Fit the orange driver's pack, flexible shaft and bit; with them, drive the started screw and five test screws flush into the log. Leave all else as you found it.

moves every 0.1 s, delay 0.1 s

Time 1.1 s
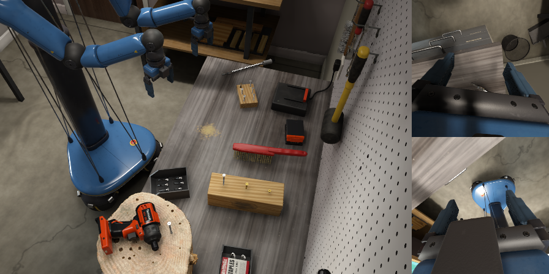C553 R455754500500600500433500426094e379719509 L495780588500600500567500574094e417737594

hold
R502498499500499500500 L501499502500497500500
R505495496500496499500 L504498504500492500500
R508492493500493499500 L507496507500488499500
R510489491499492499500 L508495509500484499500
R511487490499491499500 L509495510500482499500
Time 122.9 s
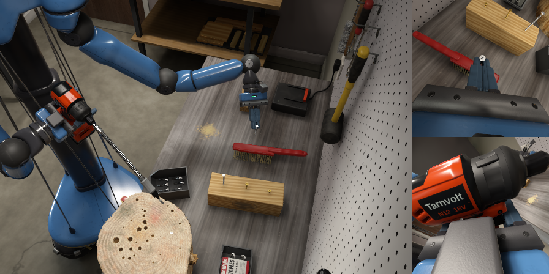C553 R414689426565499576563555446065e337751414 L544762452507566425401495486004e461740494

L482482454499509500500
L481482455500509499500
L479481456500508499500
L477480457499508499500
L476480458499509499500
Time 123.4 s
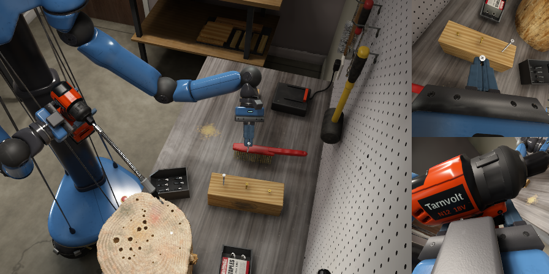C553 R414689426565499576563555446065e337751414 L534752426495566425400496503004e461739482

L475481459499509499500
L473483459500508500500
L471486459500508500500
L470488460500508499500
L468490461500508499500
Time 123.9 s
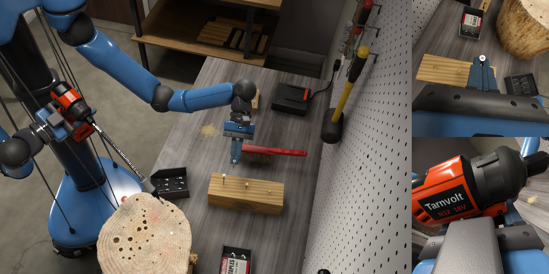C553 R414689426565499576563555446065e337751414 L520743403484566427402498519004e460737470

L466490462500508499500
L464490463500508499500
L463489464500507499500
L463489465500507499500
L462489467500507499500
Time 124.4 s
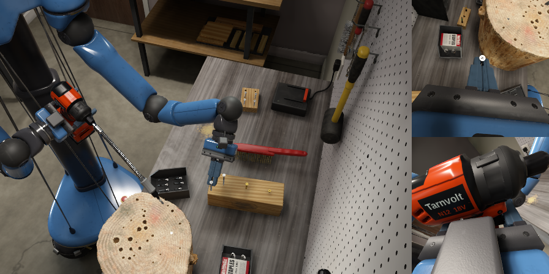C553 R414689426565499576563555446065e337751414 L501738382475567430406499533004e455737458

R500500500 L460489468500508500500
R502502499 L460490468500507500500
R504504497 L461495470500506499500
R504504496 L465500474500506499500
R504505496 L478506485
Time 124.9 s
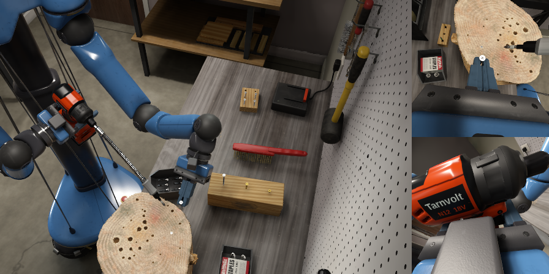C553 R415690425565499576564555446065e337751414 L479734364467568434411500545004e448736447

R505503497 L491509495500501500500
R505504498 L498510501
R503503499 L500508502
R501499500 L500504502
R499496500498500501500 L499500501
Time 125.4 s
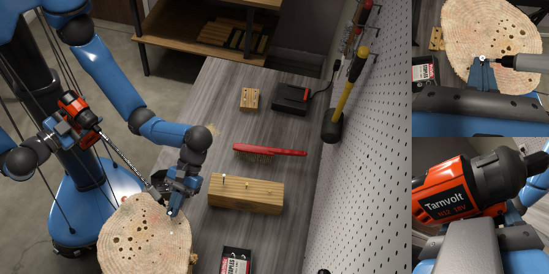C553 R418694422565499576564555446065e337751414 L474739359465568436412500548004e444738446

hold
hold
hold
L499499501
hold
R499498502
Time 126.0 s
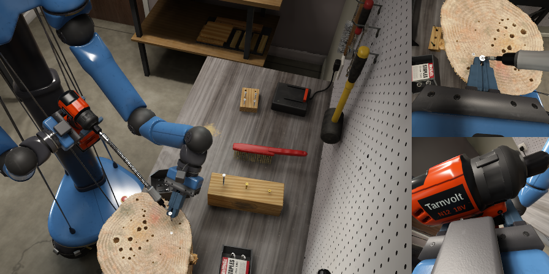C553 R418694422565501576563555445065e337751414 L474739359465568436412500548004e444738446

R499498502
R499497502
hold
hold
R500499500 L499500501
R500500499 L499502501
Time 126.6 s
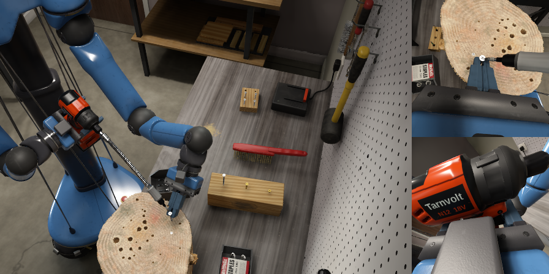C553 R418694422565500576563555445065e337751414 L474739359465568436412500548004e444738446

R500501499 L499502501
R499502500 L499501501
R498502501 L499500501
R498502502
R497502503
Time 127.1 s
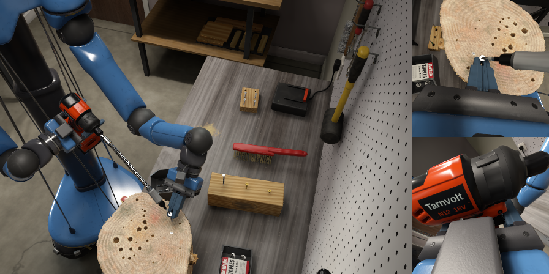C553 R419696422565500576563555445065e337752414 L474741359465568436412501548004e444739446

R496502504
R496502503
R497501503
R498500502
hold
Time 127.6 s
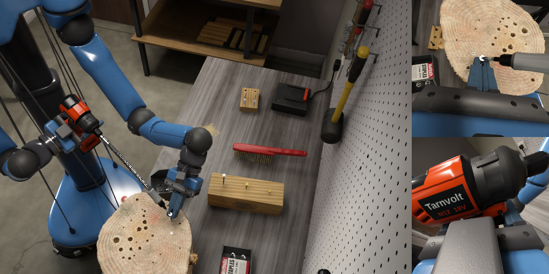C553 R417698423565500576563555445065e335753416 L474741359465568436412501548004e444739446

hold
hold
L499499501500500500532
hold
hold
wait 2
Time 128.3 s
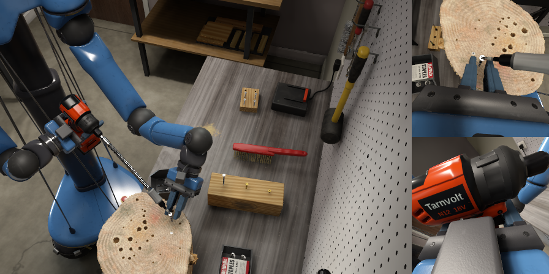C553 R417699423565501576563555445065e335753416 L474741359465568436412500548024e444739446

L499499501
L500497503
L503492507
L503489510496502500500
L500488509490505499500
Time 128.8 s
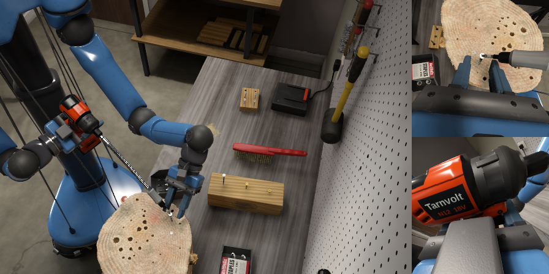C553 R417699423565500576563555445065e335753416 L475739361465568435412501548036e444739446

L498490508486507498500
L496491506484508497500
L495493505484509497500
L495493504484509498500
L495493504483509498500
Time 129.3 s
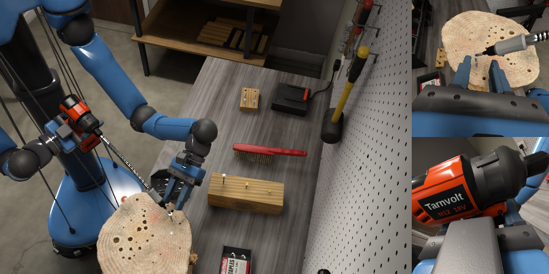C553 R417699423565501576563555445065e335753416 L473734364457550425421519558036e444743452

L495493505483508498500
L495493505484508498500
L495492505484509498500
L494493506483509498500
L494494506483508498500
